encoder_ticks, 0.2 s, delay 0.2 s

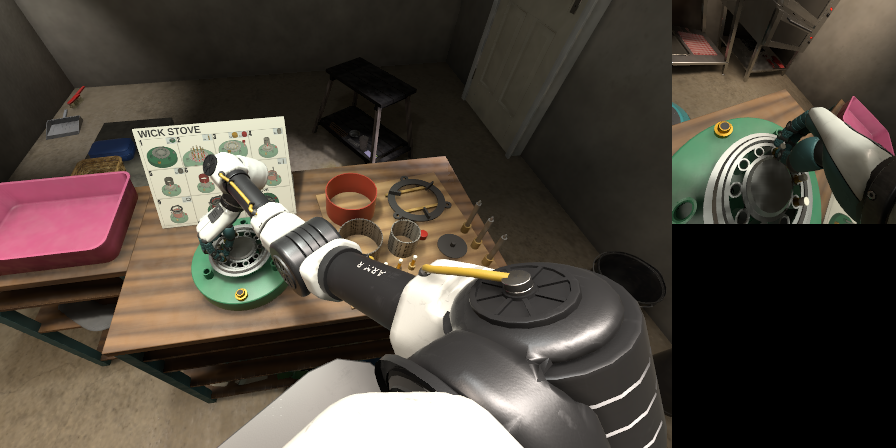R joints 48 -1 42 43 -90 -84, 561 -92 116, -7 11 -99, 7 99 11, 0, tips 15 42 124, 24 56 126, 5 50 124, -10 43 56, -22 42 51. Torso joints 459. Base. Head -39 52. Camera 52 -50 775, 48 -39 -79, -62 -78 0
2593,2037,2526,2532,1026,1093,0,15,42,124,24,56,126,5,50,124,-10,43,56,-22,42,51,459,0,0,2048,1609,2635

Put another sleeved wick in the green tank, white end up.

2605,2037,2490,2533,1044,1076,0,17,51,120,22,49,123,5,49,123,-11,42,57,-22,42,51,459,0,0,2048,1610,2635
